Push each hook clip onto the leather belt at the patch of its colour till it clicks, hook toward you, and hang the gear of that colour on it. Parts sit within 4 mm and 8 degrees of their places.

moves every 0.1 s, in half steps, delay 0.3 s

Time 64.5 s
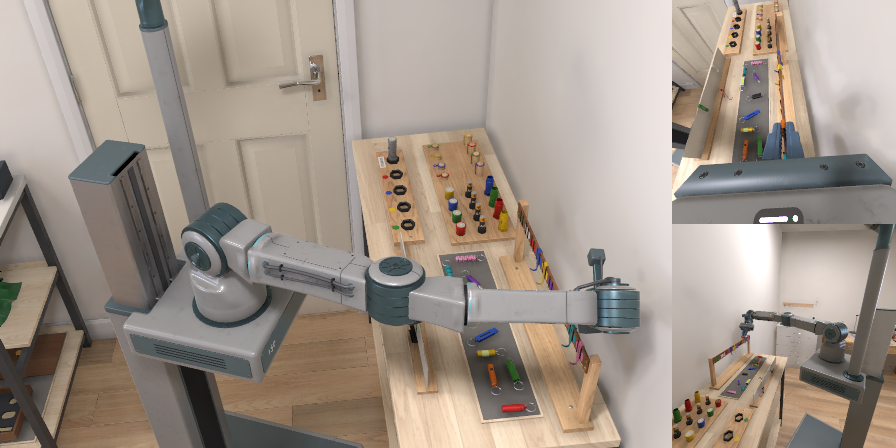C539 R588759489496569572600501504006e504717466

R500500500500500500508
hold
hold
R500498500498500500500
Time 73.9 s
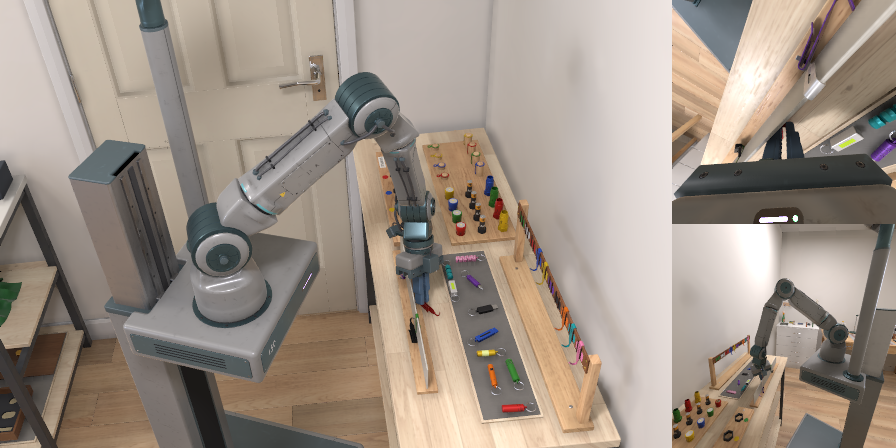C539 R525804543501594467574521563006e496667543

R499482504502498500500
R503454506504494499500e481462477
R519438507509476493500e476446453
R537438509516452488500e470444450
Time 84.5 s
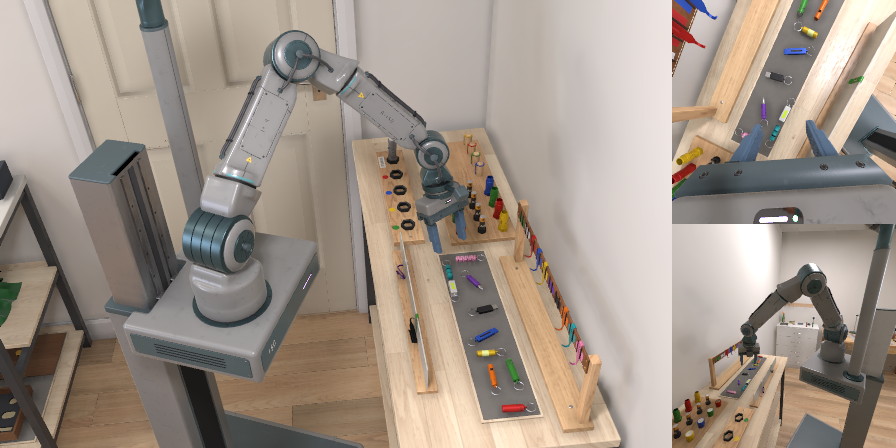C539 R538775558524595479425504434067e460658576

R388554540509420543500
R399546535509432543500
R414536529508446535500e560504443
R447522517505470521500e541506463
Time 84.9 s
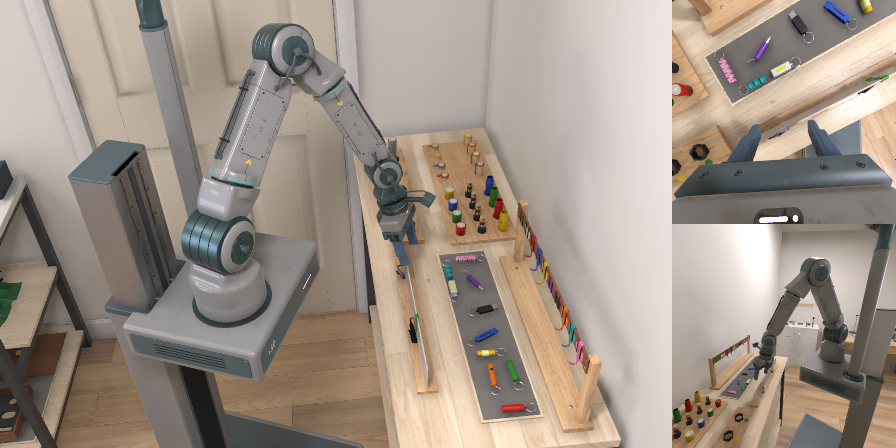C539 R515787566516599494478498403067e465650563

hold
hold
hold
hold
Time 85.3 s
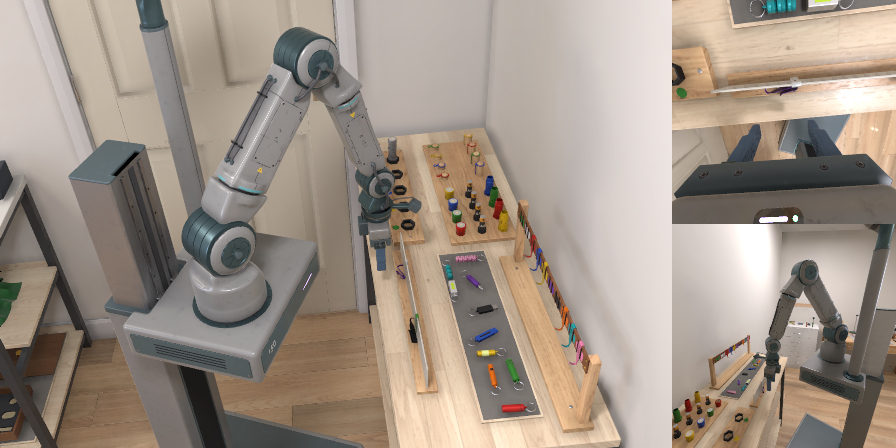C539 R503792570501600500503500400067e472651556

hold
R518514500
R536530501e543528493
R548538500e558538487
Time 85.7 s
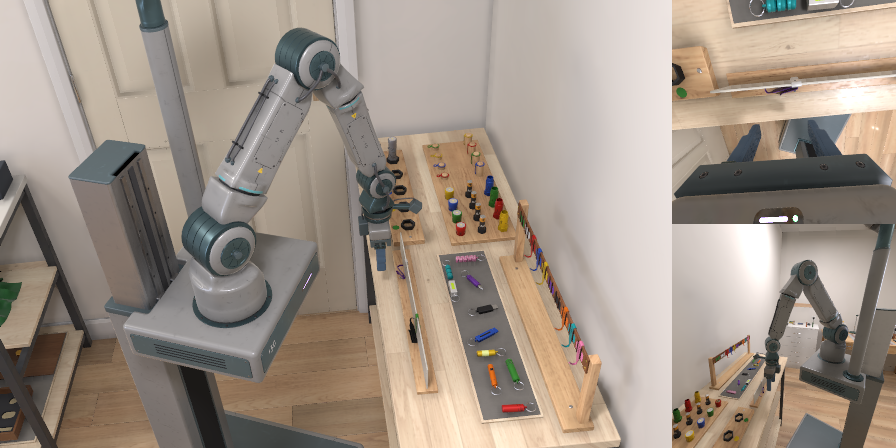C539 R503792570500600500503500400067e473651555

R548538500502500500500e557538483
R536534501e546536488
R524532499
R512528500
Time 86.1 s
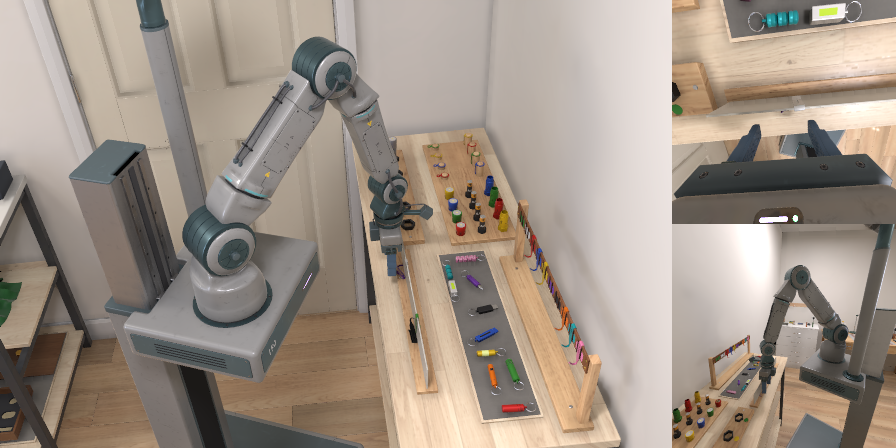C539 R511798570500600501503501400067e483658553

R504526501
R500516500
hold
hold
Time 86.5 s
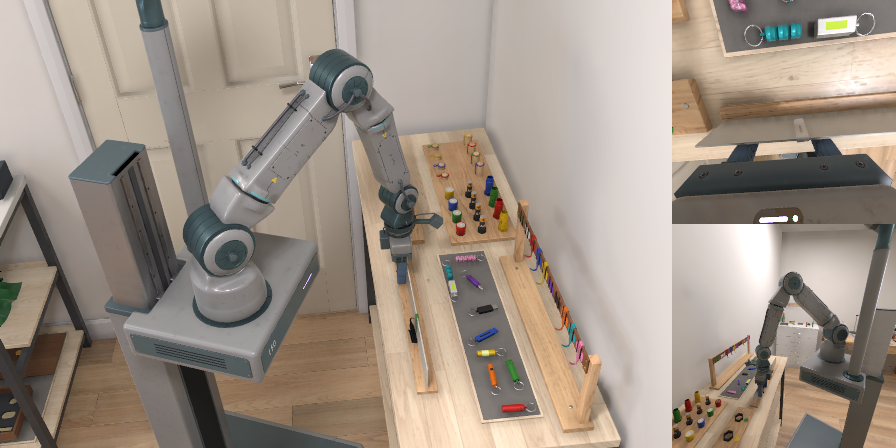C539 R515804570499600501503501400067e487662553

R500498500500500500487
R500500500
hold
hold
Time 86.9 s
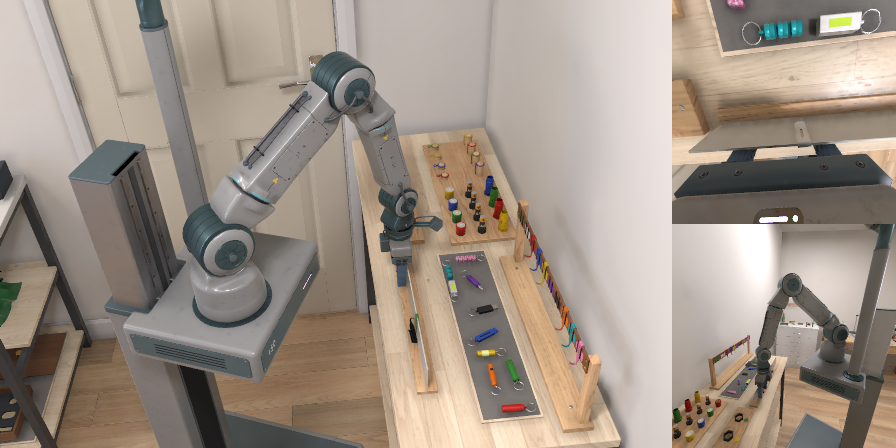C539 R515805570500600501503501400058e489664554

R500500500500500500494
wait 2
R500472500
R500442498
R500412498
R498398498
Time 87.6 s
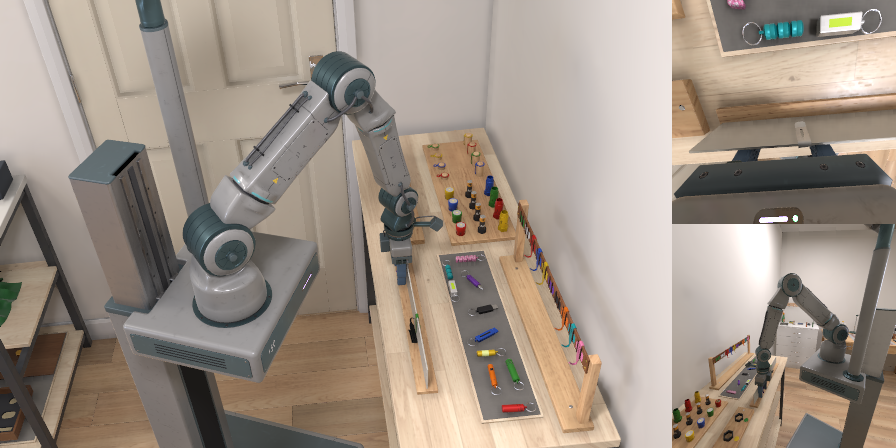C539 R515804570499600501503501400057e488662553

R500386498e432430463
R503382494500506502500e428434463
R517384480500524502500
R531398462500546500500
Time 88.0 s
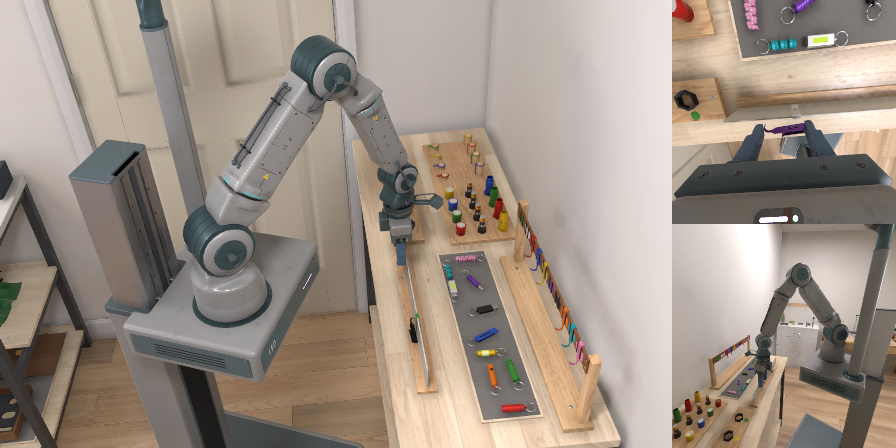C539 R515784570500600501502501400057e476649546

R548426442500570500500
R560456429500586502500
R566482422500594502500
R568496422500596500500e524514499
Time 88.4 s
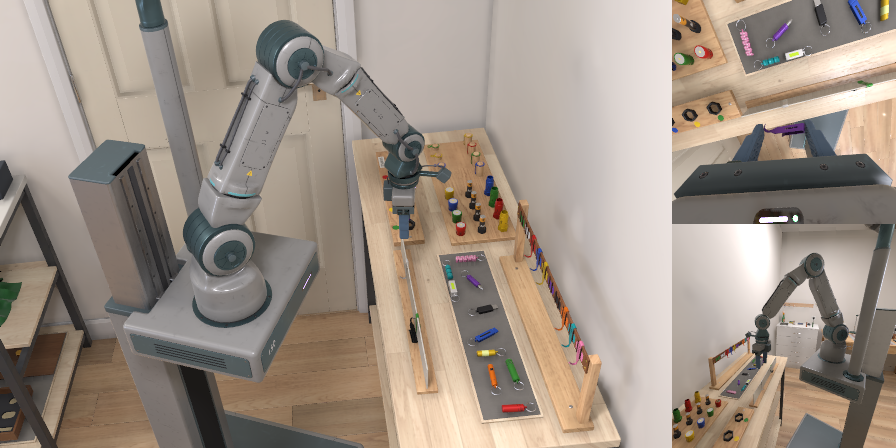C539 R520762563500600502472502404057e465639538

R564500422500596500500e528518504
R564502424500596500500e534520504
R566510422500596500500e542526503
R564526424500594500500e552534505
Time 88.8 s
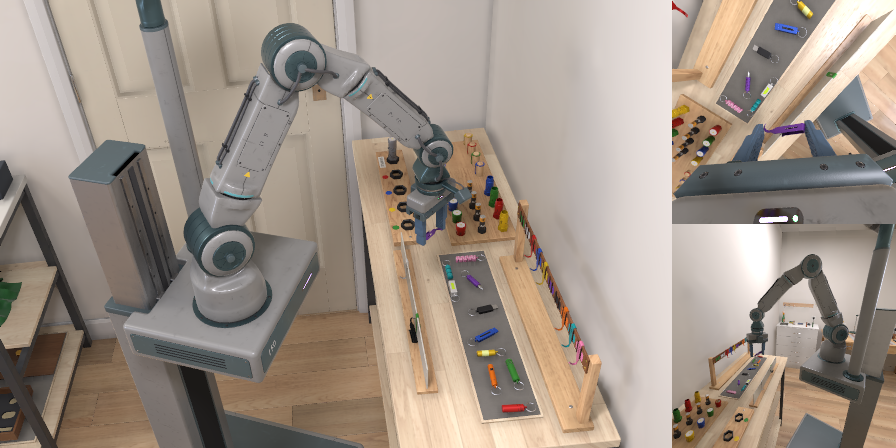C539 R534760547500600502418501443057e469641536

R557556433502582500500e564548506
R545584447502564500500
R528606467500540500500
R512616487500518500500
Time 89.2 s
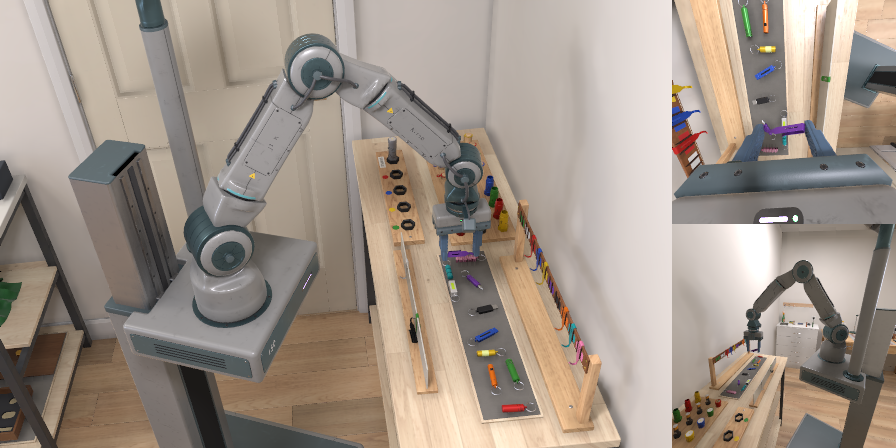C539 R547766531501600502400501505057e480648537

R502616498
R500608500
R500588500
R500568502
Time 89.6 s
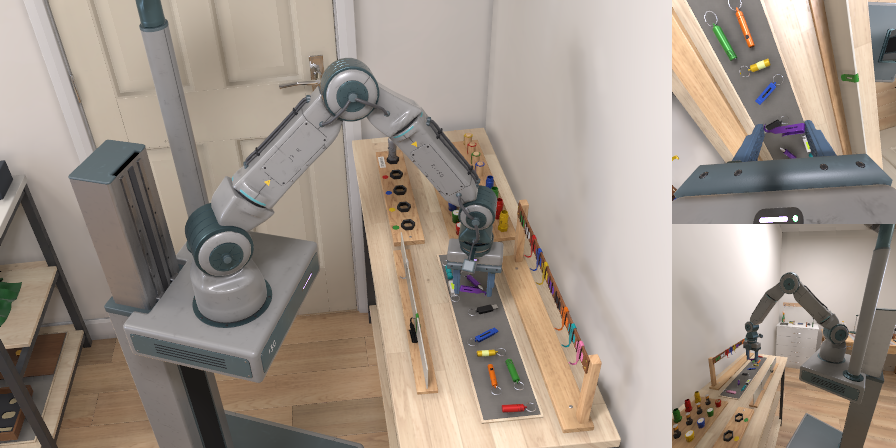C539 R550789527500600502403500524057e494662537

R500548502e522534505
R498532500
R500516500
R500506498500500498510
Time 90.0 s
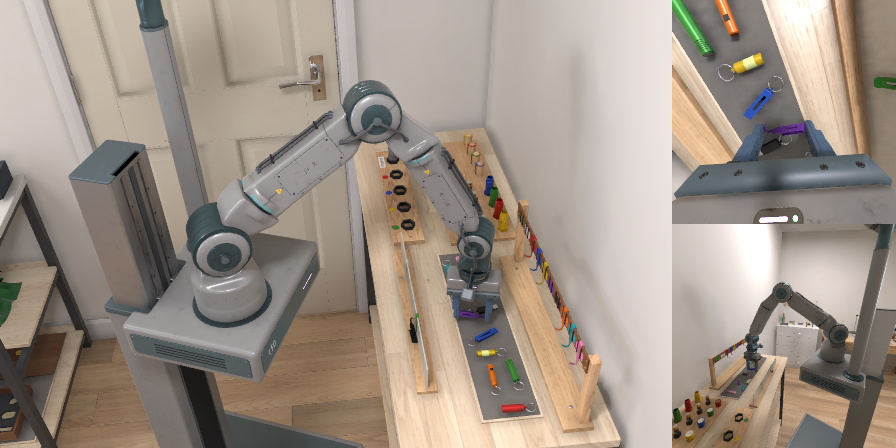C539 R550804527501600502403500524057e502672537

R500500500500500500507
hold
R500500500500500500500
hold
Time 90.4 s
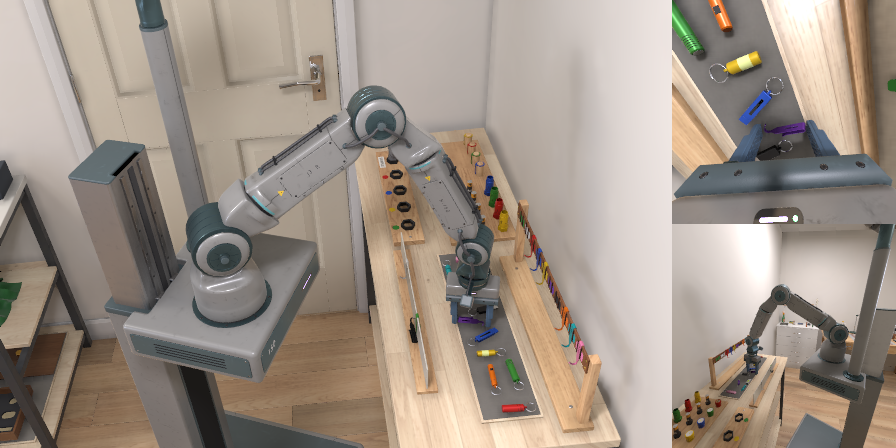C539 R550807527501600502403501524064e503673537

hold
hold
hold
R498472502501508496500
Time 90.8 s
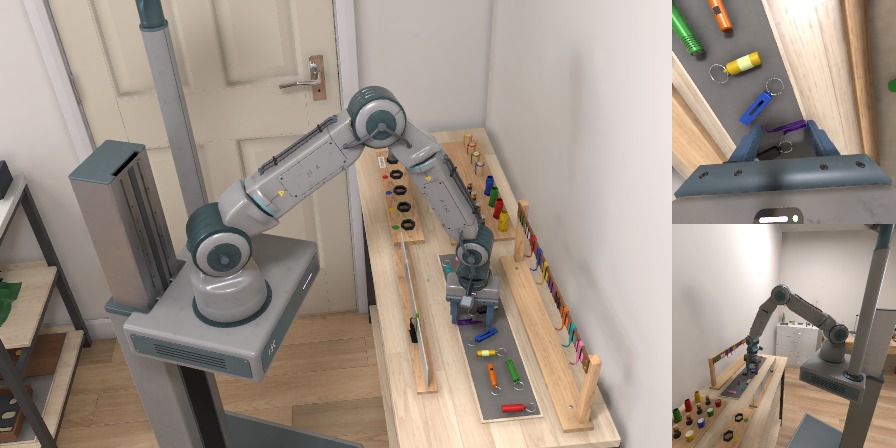C539 R550807527501600502403501524064e503673537

R496450501501520490481
R494450501503542476500
R494468501509560465481
R494478499515570460500
R493482495519572460485
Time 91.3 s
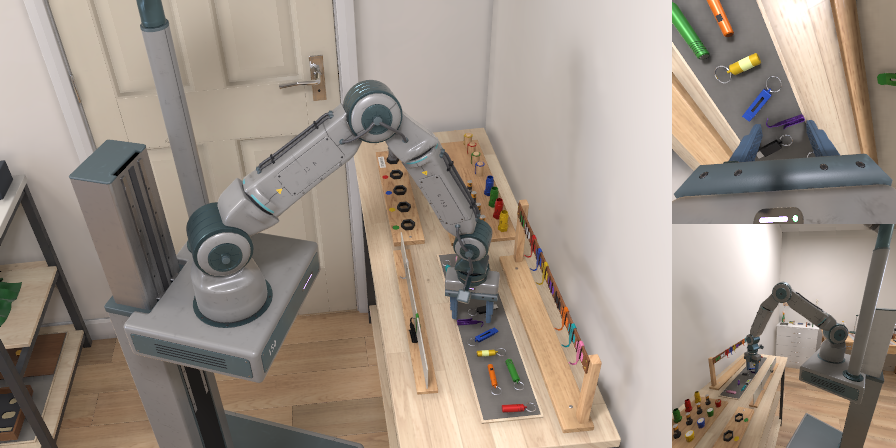C539 R550800527507600502406506533045e498666536

R493482493523570461500e498486361
R497480496527566461500e501508365
R498478504534562458500e506526372
R498478502540560459500
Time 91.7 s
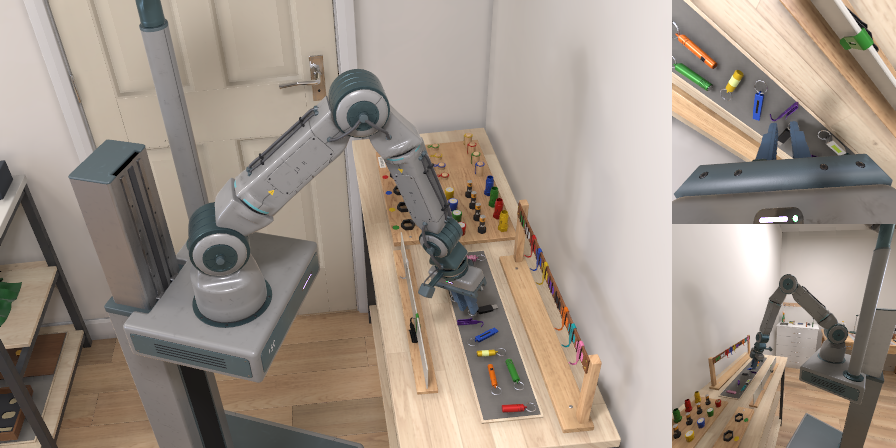C539 R549796527532595502432522570015e495659522

R498478500541552461500
R496482499537542466500
R498490502523526479500
R500498502511510491500
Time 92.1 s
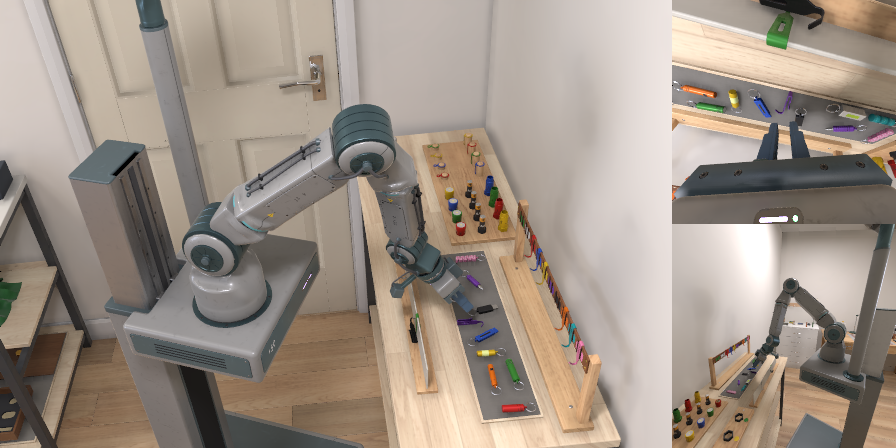C539 R547792527561579500483513598015e496666492

hold
R500500500
R498502500
R492524499498500500500
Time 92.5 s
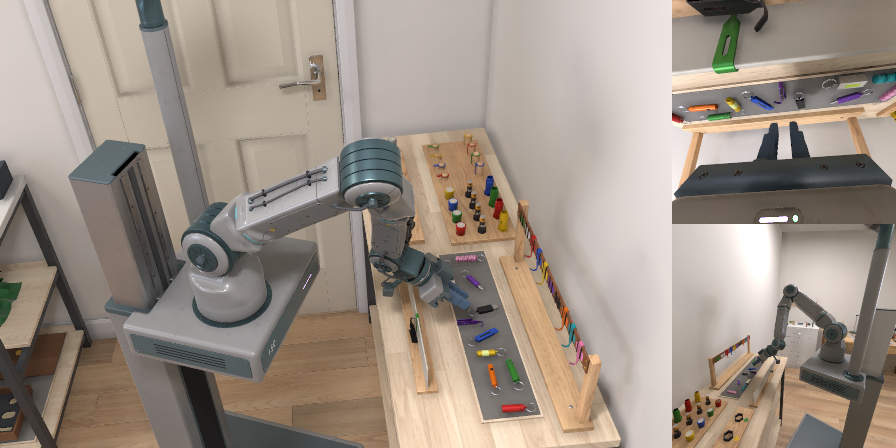C539 R547790527571571501500500600015e498670486

R484548500
R484560500
R490554501e529560492
R498544500e521550493
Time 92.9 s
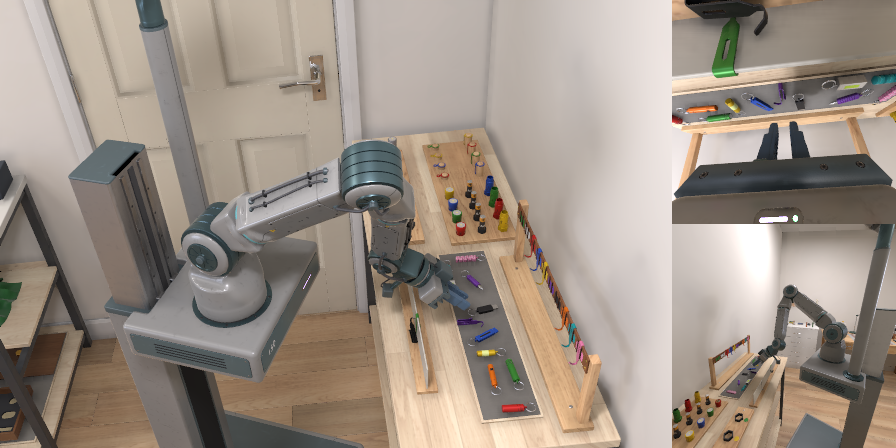C539 R546793527571571500499500600015e501675486

R506534499e515536494
R508520499
hold
hold
